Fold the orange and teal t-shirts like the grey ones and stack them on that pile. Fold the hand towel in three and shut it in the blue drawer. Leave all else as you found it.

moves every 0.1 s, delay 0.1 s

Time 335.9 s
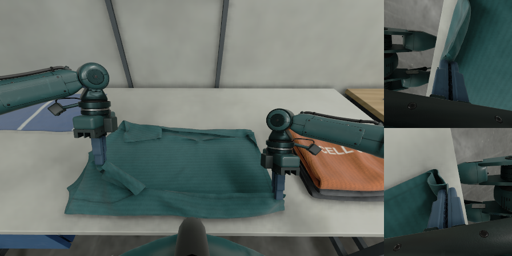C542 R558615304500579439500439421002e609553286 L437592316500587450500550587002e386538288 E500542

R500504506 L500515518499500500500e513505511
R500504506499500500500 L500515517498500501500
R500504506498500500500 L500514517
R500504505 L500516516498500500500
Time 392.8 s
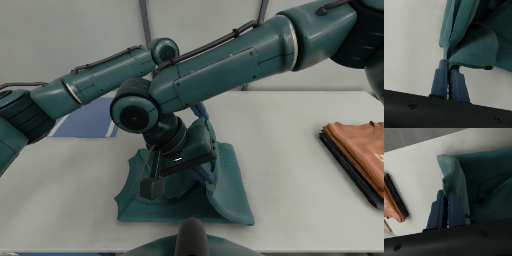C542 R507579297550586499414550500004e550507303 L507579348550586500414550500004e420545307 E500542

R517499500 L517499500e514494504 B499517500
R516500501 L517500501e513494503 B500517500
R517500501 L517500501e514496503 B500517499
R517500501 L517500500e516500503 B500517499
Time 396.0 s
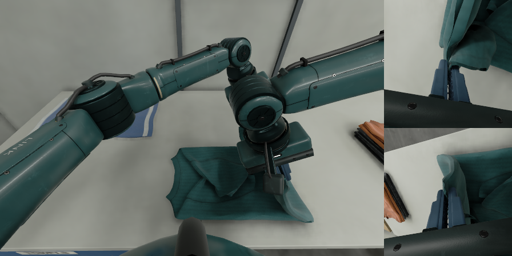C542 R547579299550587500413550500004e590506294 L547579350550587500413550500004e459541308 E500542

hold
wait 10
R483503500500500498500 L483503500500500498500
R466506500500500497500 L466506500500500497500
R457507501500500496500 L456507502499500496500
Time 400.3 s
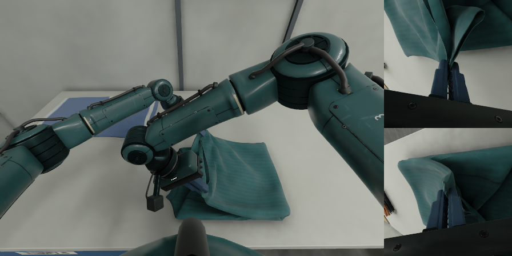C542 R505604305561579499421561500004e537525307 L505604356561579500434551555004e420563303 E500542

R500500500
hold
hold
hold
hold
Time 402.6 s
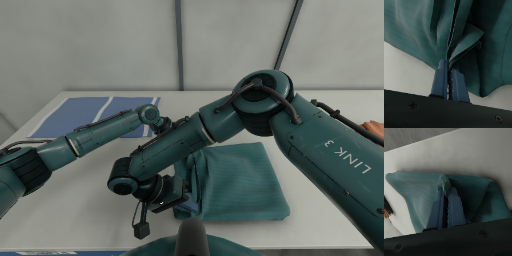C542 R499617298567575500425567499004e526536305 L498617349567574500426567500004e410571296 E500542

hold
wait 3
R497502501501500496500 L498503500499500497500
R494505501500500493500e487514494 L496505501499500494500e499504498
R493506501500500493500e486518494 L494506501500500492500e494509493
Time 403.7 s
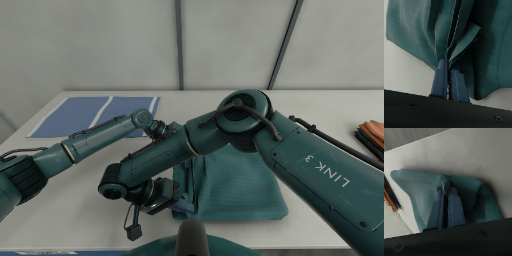C542 R497619298574567500433574499004e520543302 L495619350574567500433574500004e408574293 E500542

L500500500500500499500
hold
hold
hold
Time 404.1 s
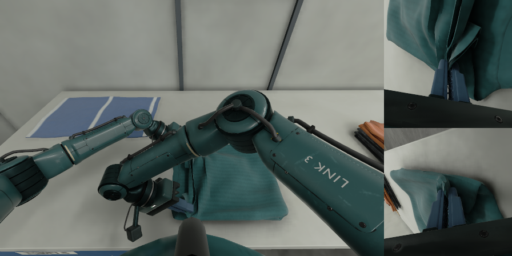C542 R497619298574567500433574499004e519543302 L495619350574567500433574500004e408575293 E500542

hold
R500500500500501500510 L500500500500500500510
R500500500500501500504 L499500500500500500504
R500499500500500500504 L499500500500500500505
R499499500
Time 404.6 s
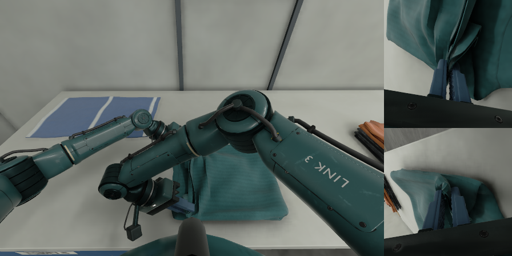C542 R497619298574567500433574500008e520543302 L495619350574567500433574500008e408575293 E500542

hold
hold
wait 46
R500500500500500500506 L499499500500500500506
hold
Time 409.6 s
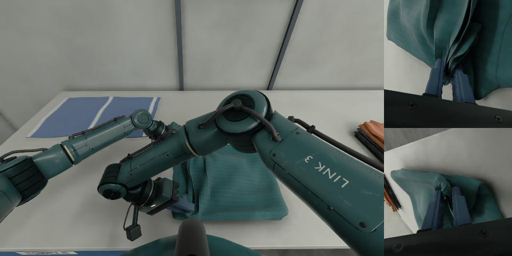C542 R496619298574567500433574500013e520543302 L495619350574567500433574500014e408575293 E500542

R499500500
hold
R499500500 L499500500500500501500
R493500500500500502500e501507500 L493500500500500502500
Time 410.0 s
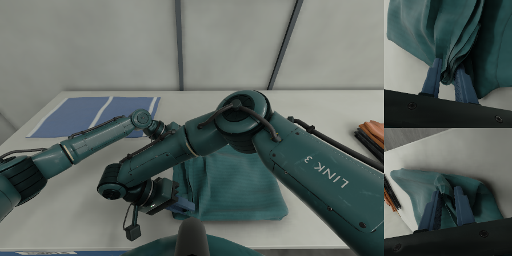C542 R496619298574567500433574500019e519543302 L495619350574567500433574500020e408575293 E500542

R487500500500500504500e502511500 L487501500500500504500
R484500500500500504503e499512498 L484501500500500505503
R484501500500500505500e498512498 L483501501500500505500
R482501500500500507500e498509498 L481500501500500506500
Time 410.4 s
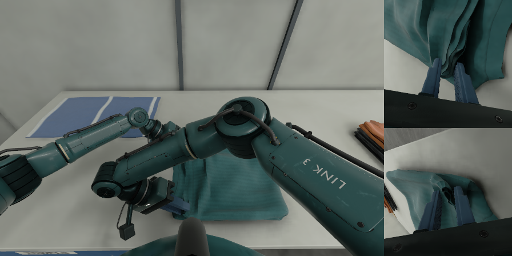C542 R492619298571570500430571500022e519547301 L490619350571570500430571500020e405573292 E500542

R481500500500500508500e500506499 L480500500500500508500
R480499500500500509500e499505499 L480499500500500509500
R480497500500500510513e503501501 L480497501500500510513
R482483500500500514500e511491507 L482483501501499514500
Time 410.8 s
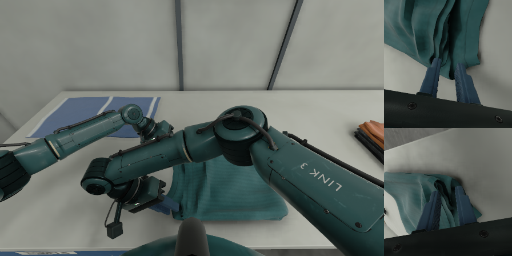C542 R484619298563578500422563500022e519550301 L482619350563578500422563500023e402569292 E500542

R485469500500500517519e520481512 L484468501501499518519
R486461500500500519500 L485460501500500519500
R487463500500500517500 L486463500500500518500
R492477500500500510500 L491477500500500511500
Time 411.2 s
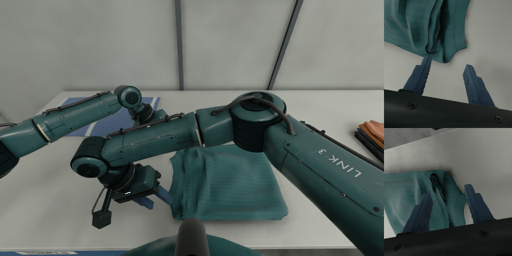C542 R476608298543590500410543499050e526544305 L475608350543590500410543500051e400558296 E500542

R497492500 L497492500
hold
R500501500500500500500 L500500500500500500500
hold
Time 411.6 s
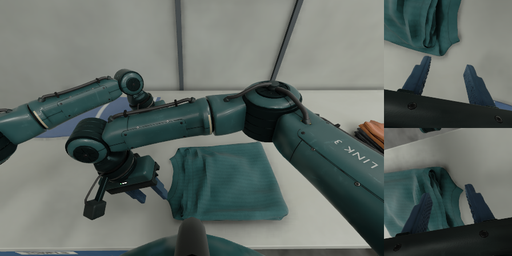C542 R474602298534594500406534499050e529541306 L473602350534594500406534500051e402553298 E500542

hold
hold
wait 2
R500501500
hold
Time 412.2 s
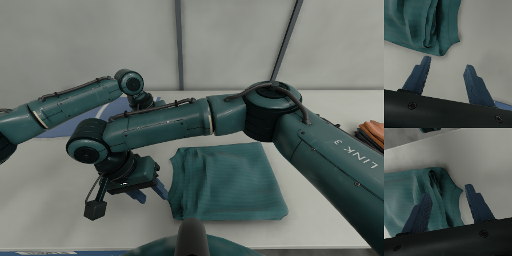C542 R474602298534594500406534499050e529541306 L473602350534594500406534500051e401553298 E500542

hold
hold
R517502511500500503513 L482494491501506503506
R534505522500500507526 L464488482503512506513
R542506527500501508500 L458484478504515508500
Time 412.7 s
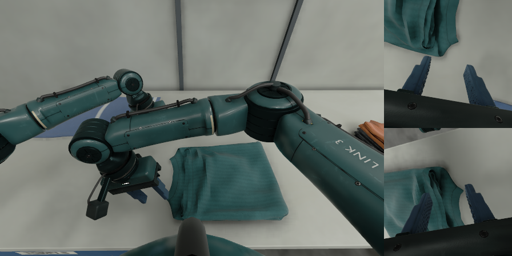C542 R477603300533594500406533499050e533541307 L470601348532595500405532504053e400553297 E500542

R541506526500501508531 L458484477504515508508
R540505526500500507500e553498502 L456484477503515508500
R539505525500500507517 L458485478503516508505e474486477
R534506520500501507500 L466487478502517507500
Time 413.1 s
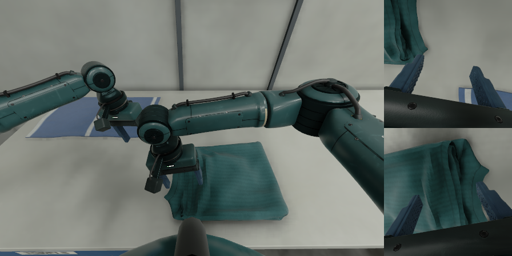C542 R494605311521598500402521500086e557541310 L452594338522598500406521526070e387548288 E500542

R530508516500501506504 L475490477501517507505
R527510514500501505500 L478493476501517507500
R527509514500502506505 L479493477501517506505
R527508513500502506500 L479493477501517506500
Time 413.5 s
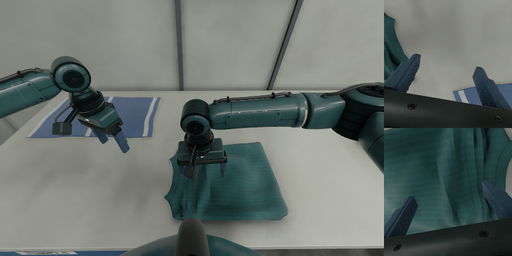C542 R508609319512599500401512501098e575543307 L440590328512599499414510550080e379544279 E500542

R527508513500502505505 L480492477501517506505
R526509513500502505500 L479492477501517506500
R525509513500502505500 L480493479501517505505
R518512508500501504500 L486495483500515504500
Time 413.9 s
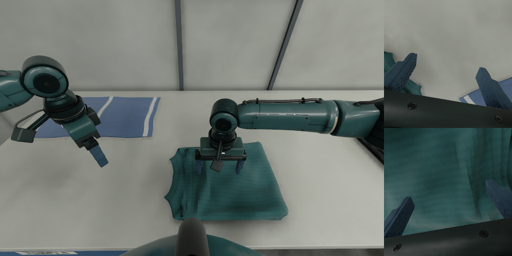C542 R520612325503600500400503504108e588546302 L431587318503600500429502570090e373542271 E500542

R510515503 L491497486499513502505
R506517500 L494498488499512500500
R505516500 L494498489500511500500
R503513500 L497498493500506500500
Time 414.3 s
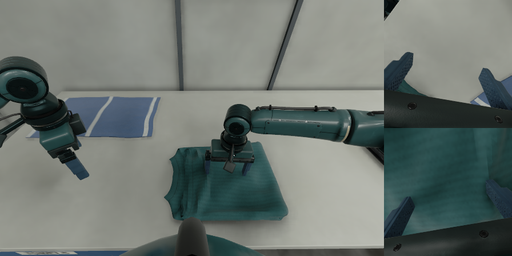C542 R526619327500600500400500505108e594549299 L426585312500600500445500584100e370541265 E500542

R501511500501500500497 L499499498
R500510500500500500490
R500509500500500500505
R500506500500500500510
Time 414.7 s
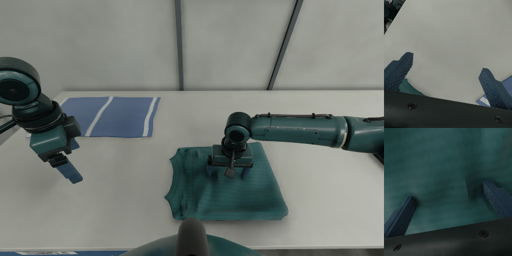C542 R526624327500600500400500505098e594551298 L425585310500600500450500587100e369541263 E500542

hold
hold
hold
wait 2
R500503501500497499500
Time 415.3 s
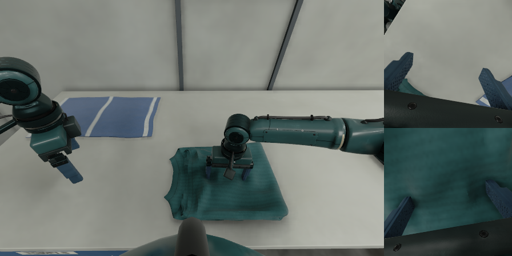C542 R526625327500600500400500505108e594552298 L425585310500600500450500586100e369541263 E500542

R500504502500494500500e498497502
R500503503500491500500
R501503504500489500500
R501503505500489500500
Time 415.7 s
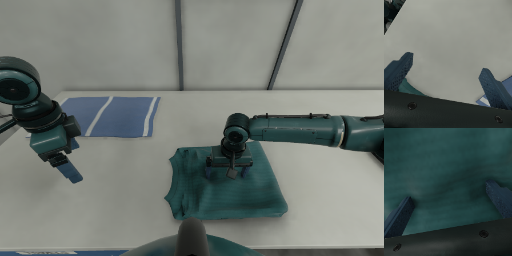C542 R526625328500600501400500495108e593551299 L425584310500600500450500586100e369541263 E500542

R500503505499488500500
R500503505499488500500
R500503504500488500500
R501503504500488500500
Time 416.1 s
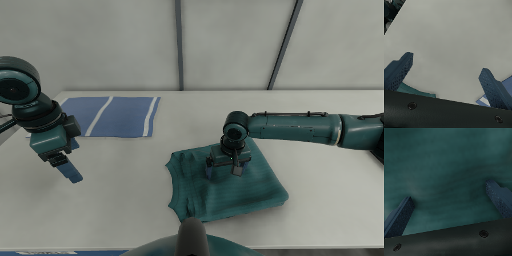C542 R526625330500600500402500478108e592551300 L425584310500600500450500586100e369541263 E500542

R501503504500487500500
R500503504500487500500
R500503505500488500500
R500503505500488500500
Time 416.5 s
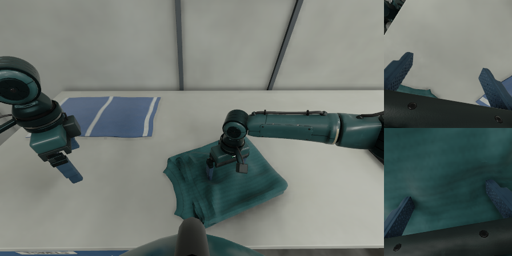C542 R526625332500600500408500461108e592550300 L425584310500600500450500586100e369541263 E500542

R501503504500488500500
R501503504500488500500
R501503504499488499500
R500503503499487499500
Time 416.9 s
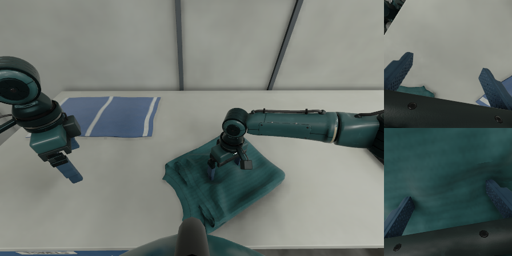C542 R526625334500600501416500446108e591550300 L425584310500600500450500586100e369541263 E500542

R500503500500487500500e499497501
R501503499500488500500
R501503499500488500500
R500503499500488500500
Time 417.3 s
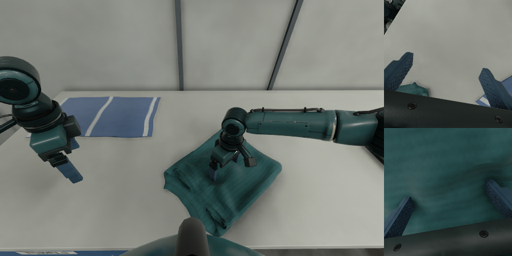C542 R526625334500600500426500433108e590549301 L425584310500600500450500586100e369541263 E500542

R500503499499487500500
R501503499499487500500
R501503499500488500500
R501503499500488500500
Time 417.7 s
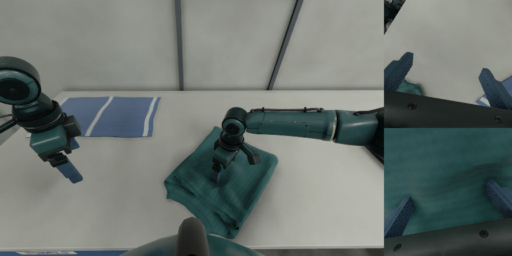C542 R526625334500600500439500421108e590549301 L425584310500600500450500586100e369541263 E500542

R500503499500488500500
R500503499500488500500
R500503498499487499500
R501503497499487499500
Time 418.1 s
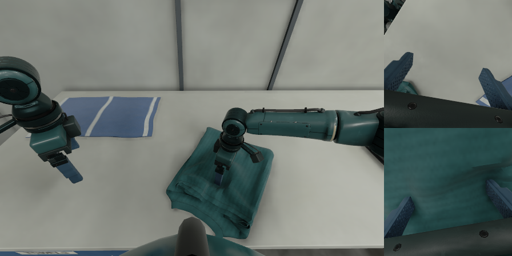C542 R526625334500600501454500411108e591549301 L425584310500600500450500586100e369541263 E500542

R501503495500488500500
R501503493500488500500
R501503493499488500500e501497500
R500503493499488500500
